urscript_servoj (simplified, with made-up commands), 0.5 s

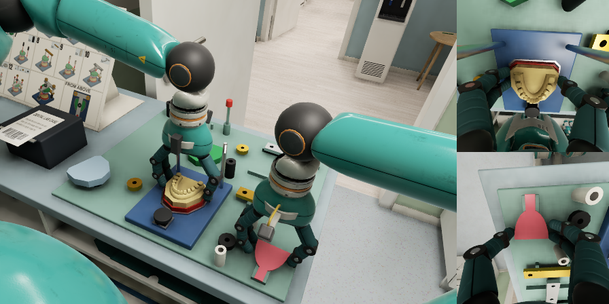R joints 134 83 -90 134 110 -80 -13, 371 -184 25, 0 2 -100, 1 100 2, 56, tips 0 -39 146, 12 34 147, -12 34 147. L joints 143 47 -93 107 -64 79 -5, 417 5 46, 0 2 -100, -1 -100 -2, 74, tips 0 48 146, 12 -43 146, -12 -43 147. Torso joints 372. Base. Camera 24 -224 467, 75 29 -60, 41 -91 8
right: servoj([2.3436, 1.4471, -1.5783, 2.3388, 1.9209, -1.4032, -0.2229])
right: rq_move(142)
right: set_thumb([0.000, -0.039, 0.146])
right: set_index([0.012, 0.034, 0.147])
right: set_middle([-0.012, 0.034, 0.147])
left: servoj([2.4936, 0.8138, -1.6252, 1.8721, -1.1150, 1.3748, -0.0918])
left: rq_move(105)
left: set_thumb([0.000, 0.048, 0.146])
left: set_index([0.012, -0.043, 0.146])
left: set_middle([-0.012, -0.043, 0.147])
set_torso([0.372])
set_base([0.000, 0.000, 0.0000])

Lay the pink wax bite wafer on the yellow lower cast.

right: servoj([2.3410, 1.4480, -1.5786, 2.3392, 1.9203, -1.3971, -0.2245])
right: rq_move(154)
right: set_thumb([0.000, -0.038, 0.146])
right: set_index([0.012, 0.026, 0.147])
right: set_middle([-0.012, 0.033, 0.146])
left: servoj([2.5357, 0.8410, -1.5924, 1.8484, -1.0598, 1.4384, -0.0847])
left: rq_move(72)
left: set_thumb([0.000, 0.055, 0.145])
left: set_index([0.012, -0.052, 0.146])
left: set_middle([-0.012, -0.052, 0.147])
set_base([0.000, 0.000, 0.0001])
